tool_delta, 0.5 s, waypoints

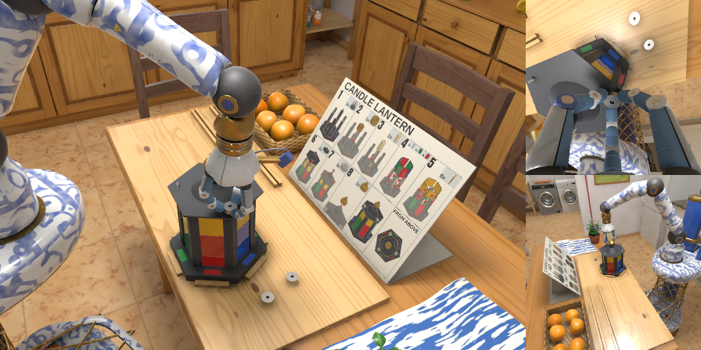R -45 561 628, -6 99 11, -38 8 -92, 18, tips 0 -18 145, 13 8 144, -17 7 145. Base. Camera 763, 2 61 79, 100 -3 0

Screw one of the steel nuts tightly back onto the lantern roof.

R500501500500500612499t500499500i501500500m499500500 B500500500
